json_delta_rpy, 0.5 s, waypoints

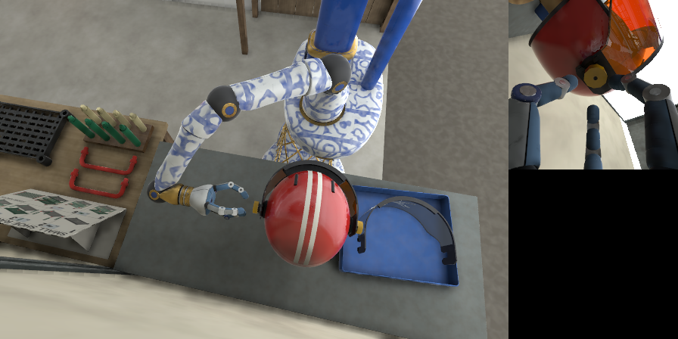R 480 -195 207, 1 100 1, -41 -1 91, 45, tips 0 -30 147, 26 15 147, -26 15 146. Base. Camera 665 -84 1012, -35 -11 -93, -20 98 -4

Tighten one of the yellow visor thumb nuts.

{"arm": {"position": {"x": -3.4, "y": 13.5, "z": -0.5}, "rotation": {"roll": 0.0, "pitch": -18.2, "yaw": -0.3}, "grip": 0.32, "thumb": {"thumb_x": 0.0, "thumb_y": -0.7, "thumb_z": -0.2}, "index": {"index_x": 0.1, "index_y": 0.0, "index_z": -0.3}, "middle": {"middle_x": -0.3, "middle_y": -0.2, "middle_z": 0.0}}, "base": {"forward": 0.0, "left": -0.1, "turn_left": 0.0}}
